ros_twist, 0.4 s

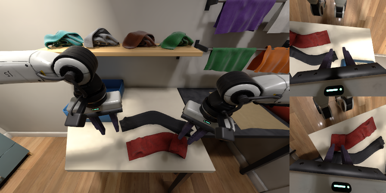R 361 -165 80, 9 15 -98, 47 86 18, 26. L 373 132 125, 11 1 -99, -22 97 -2, 40. Base. Head 0 38. Camera 157 0 452, 79 0 -61, 0 -100 0

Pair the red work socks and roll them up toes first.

right_twist: {linear: {x: 0.000, y: 0.000, z: 0.000}, angular: {x: 0.00, y: 0.00, z: 0.00}}
right_gripper: {position: 0.026}
left_twist: {linear: {x: -0.046, y: -0.133, z: -0.093}, angular: {x: -0.11, y: 0.18, z: 0.16}}
left_gripper: {position: 0.040}
cmd_vel: {linear: {x: 0.000, y: 0.000}, angular: {z: 0.000}}
head: {pan: 0.00, tilt: 0.00}
